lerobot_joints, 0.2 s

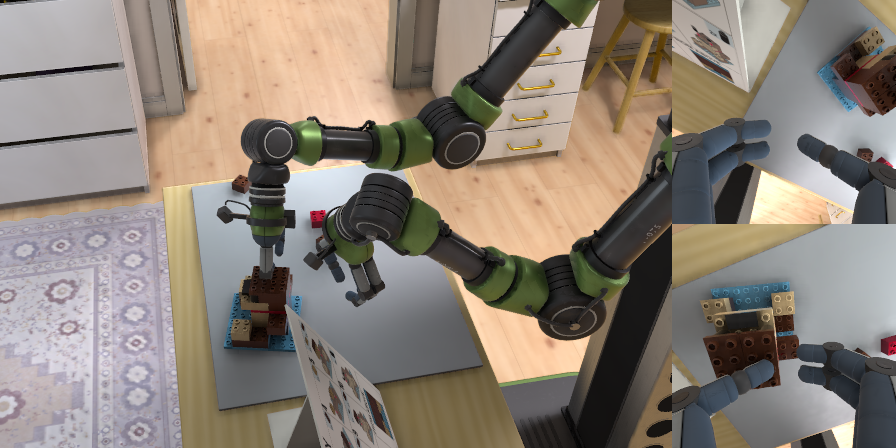R joints -11 32 77 31 -92 121, 650 -62 124, -1 -9 -100, -24 -97 9, 21, tips 0 -18 126, 12 20 131, -12 20 131. L joints -11 17 112 30 -100 142, 542 81 188, 0 1 -100, 47 -88 -1, 24, tips 0 21 130, 12 -20 131, -12 -20 131. Torso joints 693. Base. Camera 733 989 1200, -14 -72 -68, -98 19 0
{"right_j1.pos": -11.1, "right_j2.pos": 31.8, "right_j3.pos": 77.5, "right_j4.pos": 31.2, "right_j5.pos": -91.9, "right_j6.pos": 121.0, "right_grip.pos": 16, "right_thumb_x.pos": 0.0, "right_thumb_y.pos": -17.8, "right_thumb_z.pos": 126.1, "right_index_x.pos": 11.5, "right_index_y.pos": 20.0, "right_index_z.pos": 130.8, "right_middle_x.pos": -11.5, "right_middle_y.pos": 20.1, "right_middle_z.pos": 131.1, "left_j1.pos": -10.6, "left_j2.pos": 17.0, "left_j3.pos": 112.0, "left_j4.pos": 30.4, "left_j5.pos": -100.0, "left_j6.pos": 141.7, "left_grip.pos": 19, "left_thumb_x.pos": 0.0, "left_thumb_y.pos": 21.1, "left_thumb_z.pos": 129.7, "left_index_x.pos": 11.5, "left_index_y.pos": -20.1, "left_index_z.pos": 131.0, "left_middle_x.pos": -11.5, "left_middle_y.pos": -20.3, "left_middle_z.pos": 131.1, "t1.pos": 692.6, "forward.pos": 0.0, "left.pos": 0.0, "turn_left.pos": 0.0}

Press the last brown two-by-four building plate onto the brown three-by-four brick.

{"right_j1.pos": -11.2, "right_j2.pos": 32.3, "right_j3.pos": 79.3, "right_j4.pos": 30.9, "right_j5.pos": -94.4, "right_j6.pos": 122.4, "right_grip.pos": 20, "right_thumb_x.pos": 0.0, "right_thumb_y.pos": -22.8, "right_thumb_z.pos": 132.1, "right_index_x.pos": 11.5, "right_index_y.pos": 20.1, "right_index_z.pos": 130.8, "right_middle_x.pos": -11.5, "right_middle_y.pos": 20.3, "right_middle_z.pos": 131.0, "left_j1.pos": -10.6, "left_j2.pos": 17.0, "left_j3.pos": 112.1, "left_j4.pos": 30.4, "left_j5.pos": -100.2, "left_j6.pos": 141.8, "left_grip.pos": 19, "left_thumb_x.pos": 0.0, "left_thumb_y.pos": 21.0, "left_thumb_z.pos": 129.8, "left_index_x.pos": 11.5, "left_index_y.pos": -19.4, "left_index_z.pos": 130.9, "left_middle_x.pos": -11.5, "left_middle_y.pos": -19.7, "left_middle_z.pos": 131.1, "t1.pos": 692.0, "forward.pos": 0.0, "left.pos": 0.1, "turn_left.pos": 0.0}
